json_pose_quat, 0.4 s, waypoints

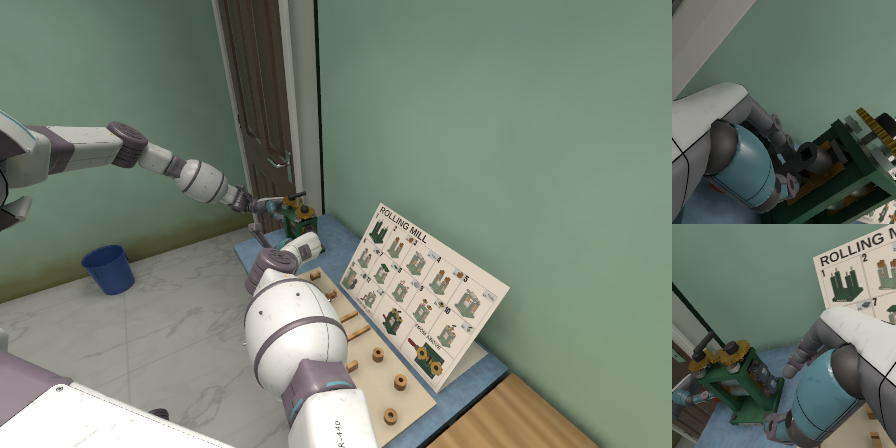R 577 66 200, 7 84 -54, 100 -9 0, 31, tips 22 23 153, 22 93 155, 9 54 92. L 706 370 80, 3 -98 -18, -100 -3 -2, 12, tips 21 -40 153, 34 -72 155, 9 -73 155. Camera 311 -566 721, 46 70 -56, 83 -55 -1
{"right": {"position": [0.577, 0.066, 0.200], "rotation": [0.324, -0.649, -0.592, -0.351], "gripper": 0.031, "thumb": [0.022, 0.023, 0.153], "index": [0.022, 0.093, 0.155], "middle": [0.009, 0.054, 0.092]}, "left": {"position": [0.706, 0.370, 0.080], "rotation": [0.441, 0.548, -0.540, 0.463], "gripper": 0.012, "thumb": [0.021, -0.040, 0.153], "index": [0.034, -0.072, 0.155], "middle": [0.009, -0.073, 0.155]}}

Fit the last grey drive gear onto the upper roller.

{"right": {"thumb": [0.022, 0.022, 0.153], "index": [0.021, 0.093, 0.155], "middle": [0.009, 0.054, 0.093]}, "left": {"position": [0.706, 0.369, 0.081], "thumb": [0.021, -0.039, 0.153], "index": [0.034, -0.073, 0.155], "middle": [0.009, -0.074, 0.155]}}
